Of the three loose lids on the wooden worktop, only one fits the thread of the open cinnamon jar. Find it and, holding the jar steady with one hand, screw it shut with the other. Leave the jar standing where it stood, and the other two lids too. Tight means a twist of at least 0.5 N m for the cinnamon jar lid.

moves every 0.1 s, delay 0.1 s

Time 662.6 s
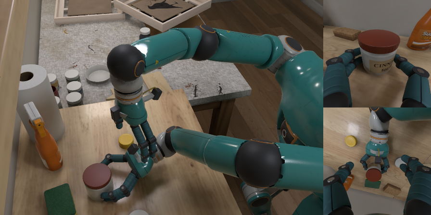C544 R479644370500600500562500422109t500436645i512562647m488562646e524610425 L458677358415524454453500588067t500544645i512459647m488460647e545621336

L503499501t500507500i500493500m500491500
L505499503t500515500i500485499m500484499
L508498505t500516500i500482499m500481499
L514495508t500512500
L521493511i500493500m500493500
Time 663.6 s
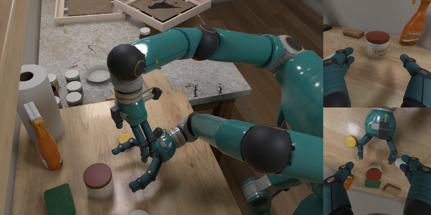C544 R480644370500600500562500422109t500436645i512562647m488562646e524610425 L475671368414524454453500588108t500563645i512438647m488438647e547612338

L513491507
L506496504
L502500502
L500500500
hold
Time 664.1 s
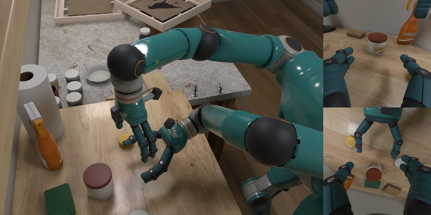C544 R480644370500600500562500422109t500436645i512562647m488562646e524610425 L481667371415524454453500588108t500563645i512438647m488438647e549609340

hold
hold
hold
hold
hold
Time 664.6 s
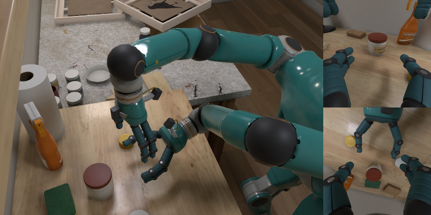C544 R479644370500600500562500422109t500436645i512562647m488562646e524610425 L481667371415524454453500588108t500563645i512438647m488438647e549609340

hold
hold
hold
hold
hold
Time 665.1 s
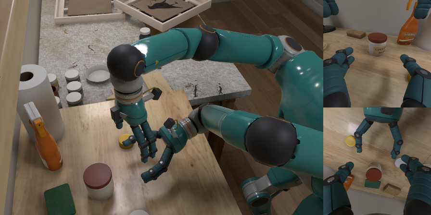C544 R479644370500600500562500422109t500436645i512562647m488562646e524610425 L481667371415524454453500588108t500563645i512438647m488438647e549609340

done
